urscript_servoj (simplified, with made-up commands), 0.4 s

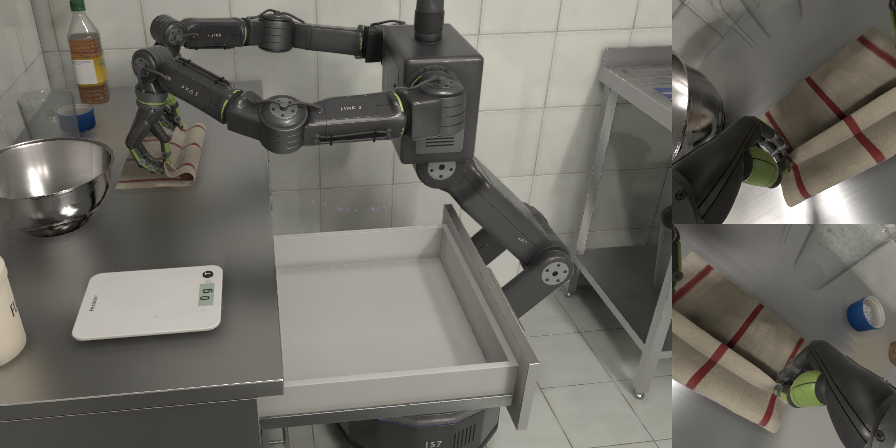R joints 95 12 -82 48 -99 91 -143, 611 -97 953, -43 2 -90, 90 -1 -43, 0, tips 14 40 125, 20 53 126, 3 50 125, -13 47 121, -27 49 109. L joints 88 11 -63 48 64 -99 30, 613 114 952, -44 2 -90, -90 1 44, 0, tips 16 -45 121, 21 -58 125, 4 -54 124, -12 -53 122, -28 -55 109. Torso joints 333. Base. Camera 379 1450 1572, -9 -86 -51, -99 10 -1
right: servoj([1.6646, 0.2160, -1.4262, 0.8452, -1.7265, 1.5867, -2.5030])
right: rq_move(255)
right: set_thumb([0.014, 0.040, 0.125])
right: set_index([0.020, 0.053, 0.126])
right: set_middle([0.003, 0.050, 0.125])
right: set_ring([-0.013, 0.047, 0.121])
right: set_little([-0.027, 0.049, 0.109])
left: servoj([1.5423, 0.1965, -1.1041, 0.8338, 1.1126, -1.7228, 0.5298])
left: rq_move(255)
left: set_thumb([0.016, -0.045, 0.121])
left: set_index([0.021, -0.058, 0.125])
left: set_middle([0.004, -0.054, 0.124])
left: set_ring([-0.012, -0.053, 0.122])
left: set_little([-0.028, -0.055, 0.109])
set_torso([0.333])
set_base([0.000, 0.000, 0.0000])

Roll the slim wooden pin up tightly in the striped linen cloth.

right: servoj([1.6663, 0.2137, -1.4265, 0.8395, -1.7271, 1.5859, -2.5058])
right: set_thumb([0.016, 0.057, 0.119])
right: set_index([0.021, 0.044, 0.123])
right: set_middle([0.004, 0.051, 0.125])
right: set_ring([-0.014, 0.053, 0.123])
right: set_little([-0.029, 0.054, 0.111])
left: servoj([1.5460, 0.1909, -1.1045, 0.8190, 1.1108, -1.7191, 0.5228])
left: set_thumb([0.016, -0.051, 0.119])
left: set_index([0.021, -0.053, 0.123])
left: set_middle([0.004, -0.055, 0.124])
left: set_ring([-0.012, -0.056, 0.123])
left: set_little([-0.029, -0.059, 0.110])
set_base([0.000, 0.000, -0.0002])
